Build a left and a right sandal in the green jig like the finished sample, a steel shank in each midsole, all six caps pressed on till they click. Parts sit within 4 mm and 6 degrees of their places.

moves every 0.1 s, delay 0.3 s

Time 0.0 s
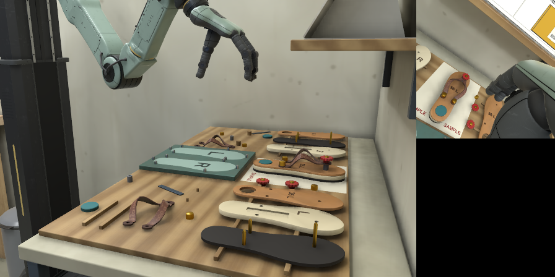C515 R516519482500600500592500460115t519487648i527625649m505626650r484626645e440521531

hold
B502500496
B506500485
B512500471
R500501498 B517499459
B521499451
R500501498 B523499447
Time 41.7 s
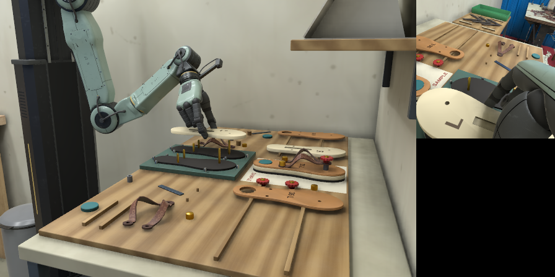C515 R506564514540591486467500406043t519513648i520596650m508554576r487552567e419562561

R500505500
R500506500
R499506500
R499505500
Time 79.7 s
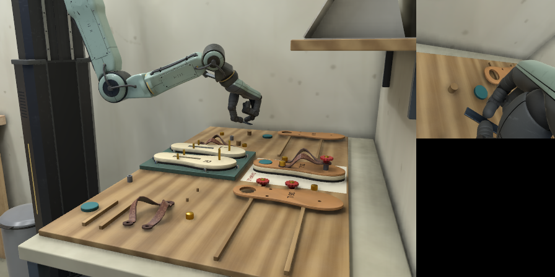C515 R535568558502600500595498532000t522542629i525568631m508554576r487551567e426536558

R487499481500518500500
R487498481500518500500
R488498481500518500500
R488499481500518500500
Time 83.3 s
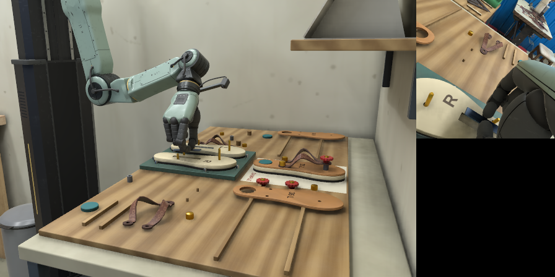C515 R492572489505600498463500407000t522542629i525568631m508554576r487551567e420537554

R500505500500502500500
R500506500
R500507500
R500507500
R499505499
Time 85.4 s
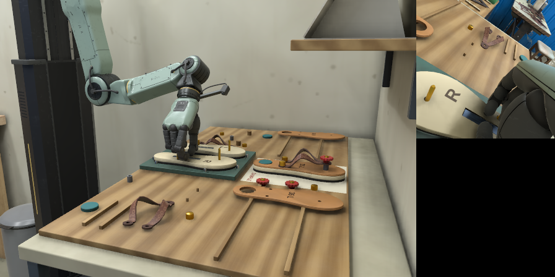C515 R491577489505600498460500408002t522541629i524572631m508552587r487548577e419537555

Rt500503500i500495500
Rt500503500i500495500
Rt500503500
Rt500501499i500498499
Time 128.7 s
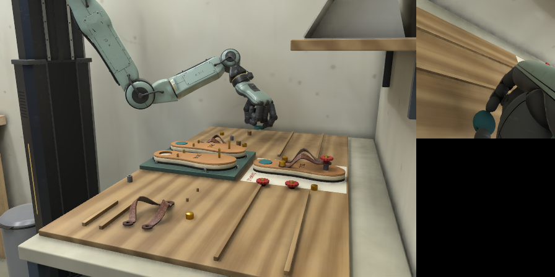C515 R546571561500600497570498429016t522531629i523580631m508553578r487550570e442545569

R461494465498494502500
R461495465497493502500
R462497466497493502500
R462498465498493502500
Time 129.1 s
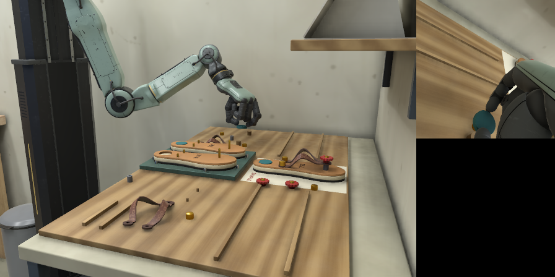C515 R527568543499600494578497438016t522531629i523580631m508553578r487550569e427550563

R462498465498494502500
R462499465498494502500
R461500465498493502500
R461500465497493502500
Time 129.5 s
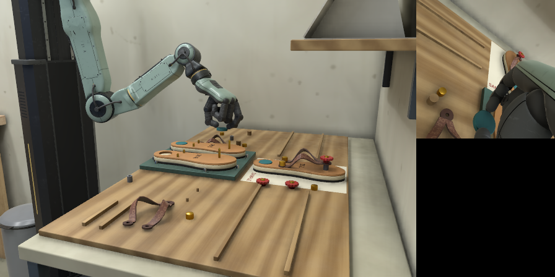C515 R512567529497600491584497446016t522532629i523580631m508553578r487550569e412553561

R462501466497494502500
R463502466498494502500
R464502467498494502500
R466504469498495502500
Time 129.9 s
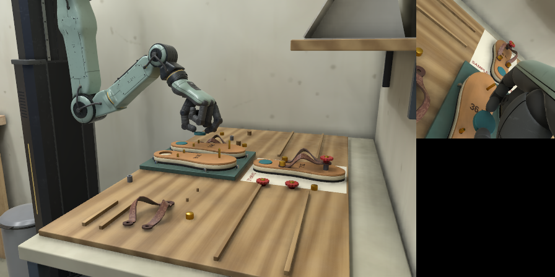C515 R495567513496599488589498455016t522532629i523580631m508553578r487550569e401554563

R469505472498495502500
R476507479498496502500
R485508487499498502500
R493505494499499502500
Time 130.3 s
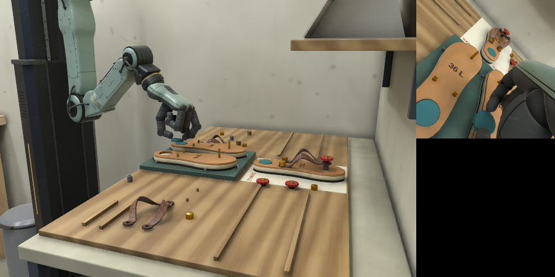C515 R478569498496599485593499464016t522532629i523580631m508553578r487550569e398554566

R498501498
hold
hold
R500505499
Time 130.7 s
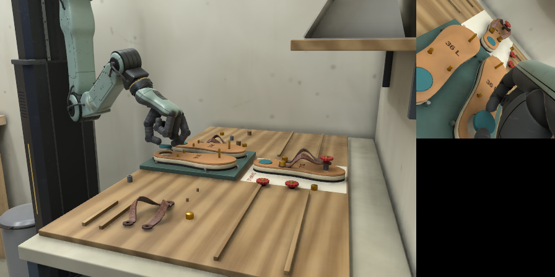C515 R475570495494599484594500466016t522532629i523580631m508553578r487550569e398554566

R500509498
R500508499
R500505500
R500504502
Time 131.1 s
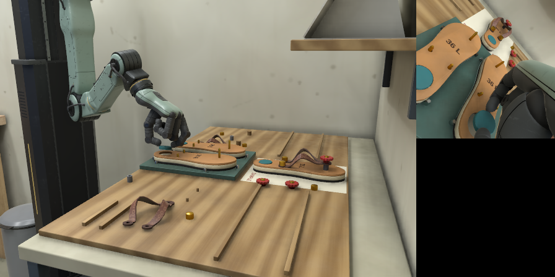C515 R475572495494598484594500466016t522532629i523580631m508553578r487550569e397554567

R501504503
R501503502
R500503500
R500502500
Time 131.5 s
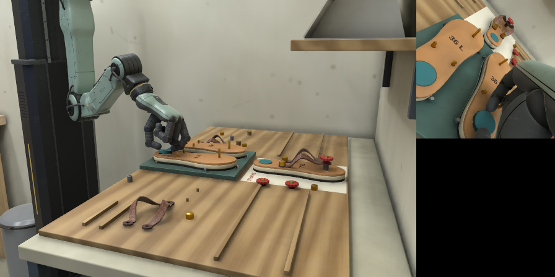C515 R475574495494598484594500466016t522532629i523580631m508553578r487550569e396553568

hold
hold
Rt500502499
R500499500t500501500i500499500
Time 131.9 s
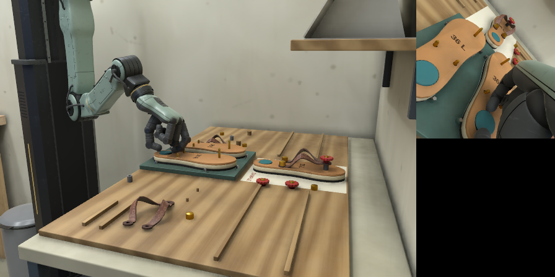C515 R476575495494598484594500466016t522532629i523580631m508553578r487550569e396553568

Rt500499500i500501500
hold
Rt500498500i500502500
R500499500t500499500m500499505r500499505
R499495499t500499500i500502500m500500507r500499506
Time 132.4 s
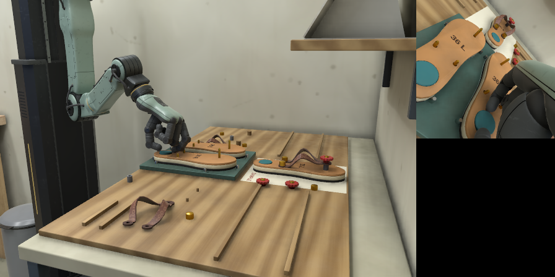C515 R476575495494598484594500466017t522531629i523581631m508553578r487550569e396553568

R497490496501500500500t500502500i500497500m500500510r500498510
R492488485502500499500t500505500i501494500m500500507
R485489474504500498500
R480493466505500498500i501495500
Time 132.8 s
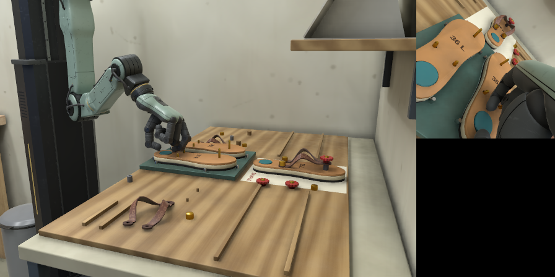C515 R475573495494599484594500466019t522530629i523582631m508553586r487549576e397553567

R476497461505501499500t500502500
R475501459506501499500
R476504460506500498500t500503500
R479507465504500498500t500499499i500499499
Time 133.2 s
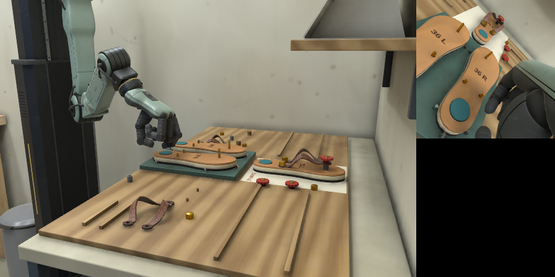C515 R467569481497600491594500466010t522535629i524575631m508553589r487548580e403554558

R483510472503500499500t500501499i500497499m500500498r500501498
R489512482502500500500i499500500m499500500r500501500
R494511491501500500500t500499500i499500500m500500501
R498507496t500502500i500498499m500500499r500500499
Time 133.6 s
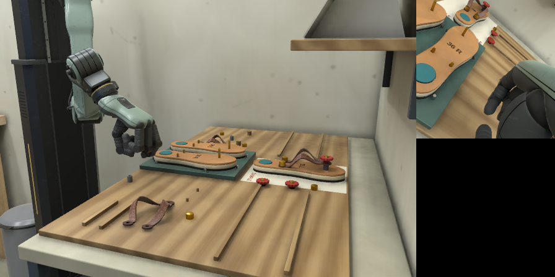C515 R459572467500600498594499466008t522536628i524574630m508553589r487548580e406552546

Rt500502501i500501500m500500501r500499500
Ri500501500m500500501
Rm500500501
R500501501
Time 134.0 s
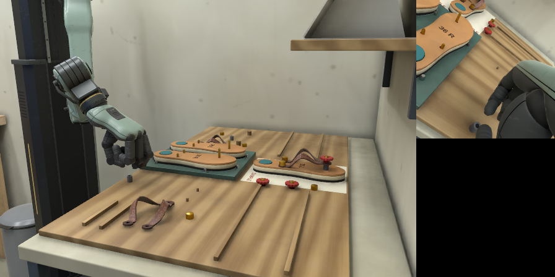C515 R456576463500600500594500466006t522538628i524573630m508552589r487549579e406552545

R500506501
R500512501500501500500
R500515501
R500514500
